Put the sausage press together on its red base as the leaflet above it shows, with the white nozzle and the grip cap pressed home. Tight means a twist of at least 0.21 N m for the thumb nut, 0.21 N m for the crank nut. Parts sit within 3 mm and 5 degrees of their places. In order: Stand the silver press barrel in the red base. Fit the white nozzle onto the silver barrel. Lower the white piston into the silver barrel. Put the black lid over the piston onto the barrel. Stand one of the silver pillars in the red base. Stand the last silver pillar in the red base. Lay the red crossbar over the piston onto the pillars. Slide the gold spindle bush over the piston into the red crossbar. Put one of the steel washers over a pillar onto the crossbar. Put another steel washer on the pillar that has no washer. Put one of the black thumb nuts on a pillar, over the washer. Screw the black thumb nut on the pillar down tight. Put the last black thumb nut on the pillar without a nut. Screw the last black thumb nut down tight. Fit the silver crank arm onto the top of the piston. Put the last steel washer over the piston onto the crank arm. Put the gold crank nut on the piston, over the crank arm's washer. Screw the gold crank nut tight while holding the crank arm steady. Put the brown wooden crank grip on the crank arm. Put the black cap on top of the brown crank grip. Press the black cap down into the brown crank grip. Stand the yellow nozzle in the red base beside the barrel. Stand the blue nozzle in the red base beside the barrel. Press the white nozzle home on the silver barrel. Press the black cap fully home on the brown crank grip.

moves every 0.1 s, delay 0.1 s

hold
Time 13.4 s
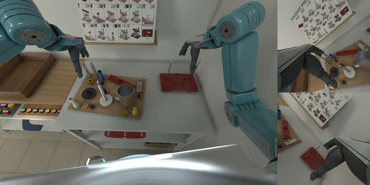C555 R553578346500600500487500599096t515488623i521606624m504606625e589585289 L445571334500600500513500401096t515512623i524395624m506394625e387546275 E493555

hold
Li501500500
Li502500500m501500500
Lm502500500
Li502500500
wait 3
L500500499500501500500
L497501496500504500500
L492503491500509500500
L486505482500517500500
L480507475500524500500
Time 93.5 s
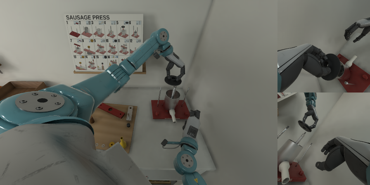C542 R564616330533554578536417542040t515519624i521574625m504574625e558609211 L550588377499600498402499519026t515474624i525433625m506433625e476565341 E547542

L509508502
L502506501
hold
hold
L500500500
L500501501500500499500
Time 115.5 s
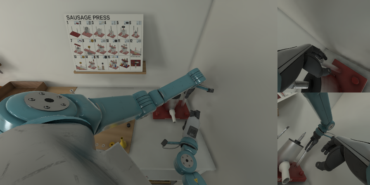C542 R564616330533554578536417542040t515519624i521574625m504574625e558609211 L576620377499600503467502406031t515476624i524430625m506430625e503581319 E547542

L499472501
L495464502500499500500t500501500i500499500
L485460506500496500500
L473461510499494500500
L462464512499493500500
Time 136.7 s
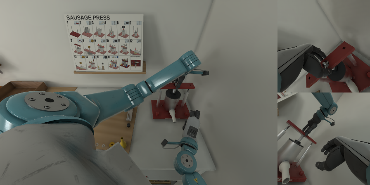C542 R564616330533554578536417542040t515519624i521574625m504574625e558609211 L555601377500600499499499400038t516478624i524426625m506426625e491580328 E547542

hold
hold
L500501500500499500500
L499503499
L499504499
L500504500
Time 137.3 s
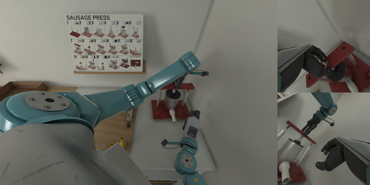C542 R564616330533554578536417542040t515519624i521574625m504574625e558609211 L555602377500600499500499400038t516478624i524426625m506426625e491581328 E547542

L500502500
hold
hold
hold
hold
L500506500
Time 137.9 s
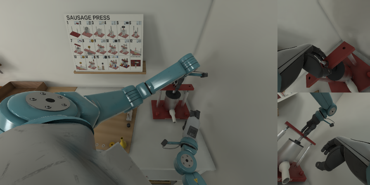C542 R564616330533554578536417542040t515519624i521574625m504574625e558609211 L554603377500600499500499400038t516478624i524426625m506426625e491581328 E547542

L500513500
L500516499e496505499
L500516499t502471491i498515497m500514496e496504499
L500510500t500490498i499505499m500505499
L500503500t500501500i500499500m500499500
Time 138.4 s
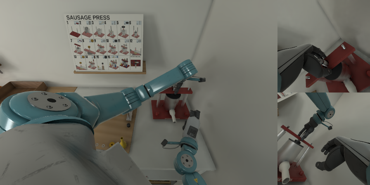C542 R564616330533554578536417542040t515519624i521574625m504574625e558609211 L554611377500600499500499400038t516479624i524426625m506426625e489583327 E547542

Lt500501500i500499500
L500501500t500501500i500498500m500498500
Lt500501500i500498500m500498500
Lt500506500i500494500m500494500
Lt500510499i500492500m500492500
Lt500507500i500494500m500494500
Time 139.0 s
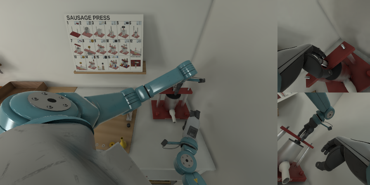C542 R564616330533554578536417542040t515519624i521574625m504574625e558609211 L555611377500600499500499400046t515482625i524422625m506422625e489584327 E547542

Lt500503500i500499500m500499500
Le502504496
Lt500499500e507508490
Le511511485
Le512510483
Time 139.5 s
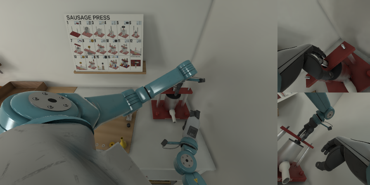C542 R564616330533554578536417542040t515519624i521574625m504574625e558609211 L555611377500600499500499400056t515489624i524418625m506418625e490585325 E547542

Le512509483
hold
hold
hold
L499495500
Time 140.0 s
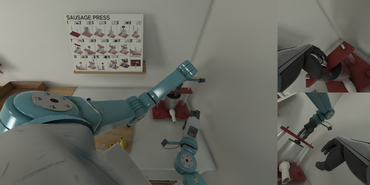C542 R564616330533554578536417542040t515519624i521574625m504574625e558609211 L555611377500600499500499400056t515489624i524418625m506418625e495589319 E547542

L497489500t500498500i500502500m500502500
L488486500t500495500i500503500
L476488500500501500500t500498500i500502500
L461493500
L449496501500501500500
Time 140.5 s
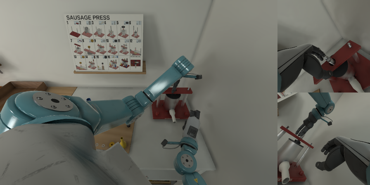C542 R564616330533554578536417542040t515519624i521574625m504574625e558609211 L547605377500600499500499400051t515486624i524420625m506420625e491589320 E547542

L444499500
L443501500500501501500
L443503500500501501500
L443505499
L443508498499501500500
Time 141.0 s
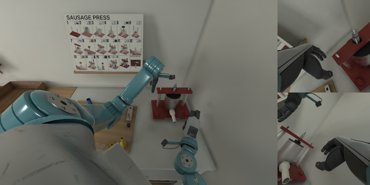C542 R564616330533554578536417542040t515519624i521574625m504574625e558609211 L517606377500600500498500400051t515486624i524420625m506420625e469598320 E547542

L444510498
L444511498500501501500
L444511498500501501500
L445512498
L445513498500501500500
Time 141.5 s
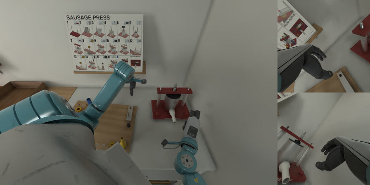C542 R564616330533554578536417542040t515519624i521574625m504574625e558609211 L487611375500600500495500400051t515486624i524420625m506420625e444603311 E547542

L445514498
L444514498500501501500
L444514499500501501500
L445514500
L445514501500501500500
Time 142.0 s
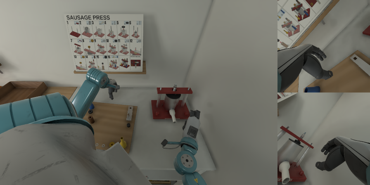C542 R564616330533554578536417542040t515519624i521574625m504574625e558609211 L458618374500600500493500400051t515486624i524420625m506420625e426603295 E547542

L445514502
L444513504500501500500
L445513505500501501500
L445514506500501501500
L446515506500501500500
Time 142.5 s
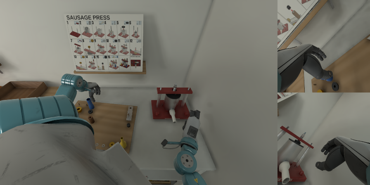C542 R564616330533554578536417542040t515519624i521574625m504574625e558609211 L428625375500600499491499400051t515486624i524420625m506420625e416599284 E547542

L449516504500502500500
L453518500
L459521490501502501500
L466521480
L476517478
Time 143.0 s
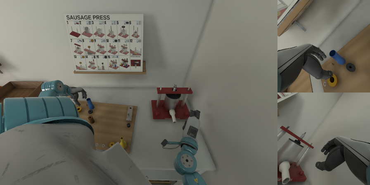C542 R564616330533554578536417542040t515519624i521574625m504574625e558609211 L403635374500600500488500401051t515486624i524420625m506420625e410595281 E547542

L485511484
L493506492
hold
hold
L501500500500501500500
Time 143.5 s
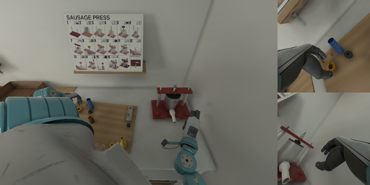C542 R564616330533554578536417542040t515519624i521574625m504574625e558609211 L397639368500600500488500401051t515486624i524420625m506420625e410595275 E547542

hold
L500500500
L500501500
L500507499
L500514499t500498500i500503500m500503500
L500518499t500492500i500508500m500508500
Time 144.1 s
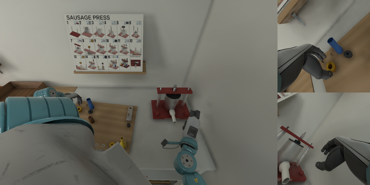C542 R564616330533554578536417542040t515519624i521574625m504574625e558609211 L397640368500600500487500401051t515486624i524420625m506420625e410595275 E547542

L500517500t500489500i500512500m500512500
L500510500t500489500i500512500m500512500
L500504500t500490500i500507500m500507500
Lt500497499i500501499m500501499
Lt501488497i499505499m500504498
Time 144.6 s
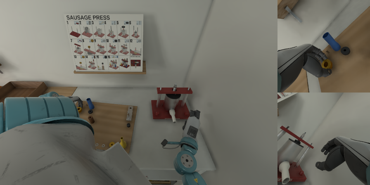C542 R564616330533554578536417542040t515519624i521574625m504574625e558609211 L397647368500600500487500401033t515479625i524431626m506431626e411597276 E547542

Lt502479494i498509497m500509496
L500500500t502477493i498511497m499511496
L500495500t502477493i498513497m499513496
L500491500
L500488500
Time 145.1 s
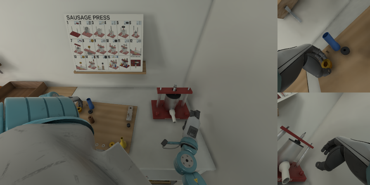C542 R564616330533554578536417542040t515519624i521574625m504574625e558609211 L397646367500600500487500401031t515476624i524430625m506430625e411597275 E547542

L500488500m500512496
L500492500
L500496501
hold
hold
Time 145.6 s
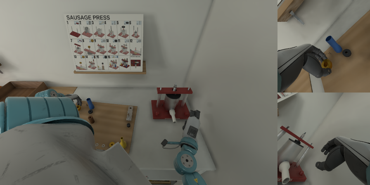C542 R564616330533554578536417542040t515519624i521574625m504574625e558609211 L397642368500600500487500401031t516477624i524431626m506431625e410596275 E547542

L502495506e502501506
L504488513500499500500
L509479523
L515473531500499500500
L523470533500498500500
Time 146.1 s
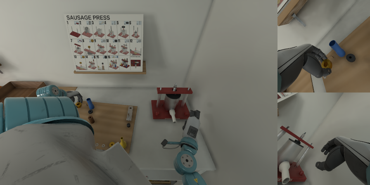C542 R564616330533554578536417542040t515519624i521574625m504574625e558609211 L399637373500600500488500401031t516477624i524431626m506431625e410595280 E547542

L531472530500498500500
L539477523500498500500
L546482516501497500500
L551487509
L554490503500498499500
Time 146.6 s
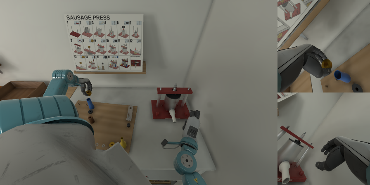C542 R564616330533554578536417542040t515519624i521574625m504574625e558609211 L417624387500600500492500400031t516477624i524431626m506431625e412593293 E547542

L555492500500498499500
L555493498500498500500
L555492497500498500500
L554491496500498499500
L554490495
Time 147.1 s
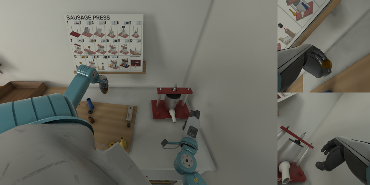C542 R564616330533554578536417542040t515519624i521574625m504574625e558609211 L446620388500600501496501400031t516477624i524431626m506431625e420597300 E547542

L554488495500499500500t501477494
L554486495501498500500
L553485495
L553485496500499499500
L553484498500498499500
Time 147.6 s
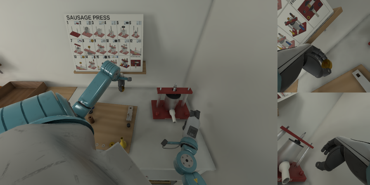C542 R564616330533554578536417542040t515519624i521574625m504574625e558609211 L472614386500600502499502400031t515477624i524431625m506431625e433598310 E547542

L552483499
L552482500500499500500
L552481500500499499500
L553479502500499499500
L553479502500499499500
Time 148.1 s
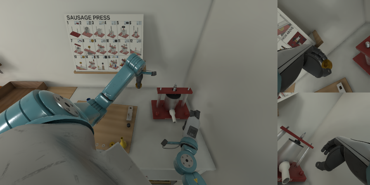C542 R564616330533554578536417542040t515519624i521574625m504574625e558609212 L503605385500600501502501400031t515478624i523432625m505432625e454596322 E547542

L553480501500499500500
L553481499
L552481494500499500500
L551481489
L550483487500499499500
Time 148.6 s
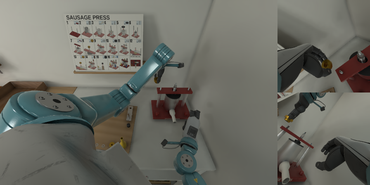C542 R564616330533554578536417542040t515519624i521574625m504574625e558609211 L531594384500600502505502400031t515478624i524432625m506432625e479587328 E547542

L547487488500499499500
L542492488
L528500491
L515508495
L505514498500499500500
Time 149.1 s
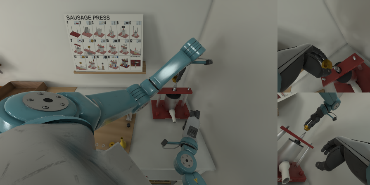C542 R564616330533554578536417542040t515519624i521574625m504574625e558609211 L553589378501600502507502400031t515478624i524432625m506432625e498578326 E547542

L501516500
L500510500
L499503500
hold
hold
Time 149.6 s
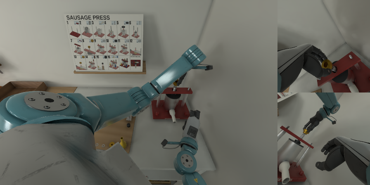C542 R564616330533554578536417542040t515519624i521574625m504574625e558609211 L555594378500600502508502400031t515478624i524432625m506432625e498581324 E547542

L501502500499500500500
L501504500497500501500
L501506500
L500507500
L500508500
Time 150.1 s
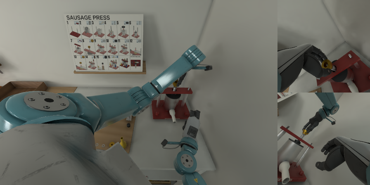C542 R564616330533554578536417542040t515519624i521574625m504574625e558609211 L555596378500600499508499400031t515478624i524432625m506432625e498580324 E547542

L500507500
L500505499
hold
hold
hold
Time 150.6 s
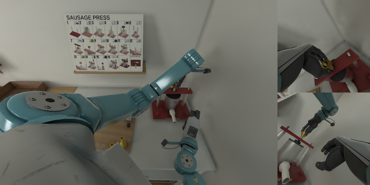C542 R564616330533554578536417542040t515519624i521574625m504574625e558609211 L555599378500600499508499400031t515478624i524432625m506432625e498582323 E547542

L500504500
L500508500
L500511500
L500510499
L499509499
L500506500
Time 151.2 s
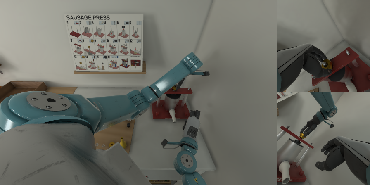C542 R564616330533554578536417542040t515519624i521574625m504574625e558609211 L555603377500600499508499400031t515478624i524432625m506432625e497584322 E547542

L500504500
hold
hold
hold
L500503500
L500506500t502481495i499508498m500508497
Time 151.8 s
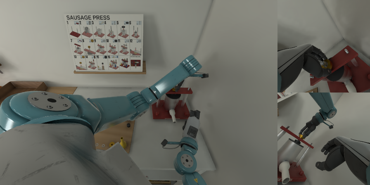C542 R564616330533554578536417542040t515519624i521574625m504574625e558609211 L555605377500600499508499400031t515478624i524432625m506432625e497585321 E547542

L500506500t500493499i500503499m500503499
L500503500t500501500i500499500m500499500
Li500499500m500499500
Lt500502500i500498500m500498500
Lt500502500i500498500m500498500
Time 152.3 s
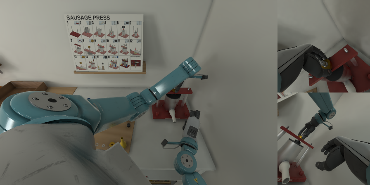C542 R564616330533554578536417542040t515519624i521574625m504574625e558609211 L555607378500600499508499400035t515480625i524430626m506430626e496585321 E547542

Lt500505500i500493500m500494500
Lt500508500i500491500m500489500
Lt500505500m501488500
Lm501495500
L500499500t501500500
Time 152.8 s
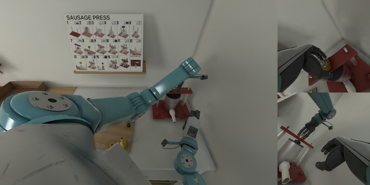C542 R564616330533554578536417542040t515519624i521574625m504574625e558609211 L555607377500600499508499400052t514487625i524421626m506419625e496585321 E547542

L500492500m500502500
L500484500
L500480500
L500481500
L500488500
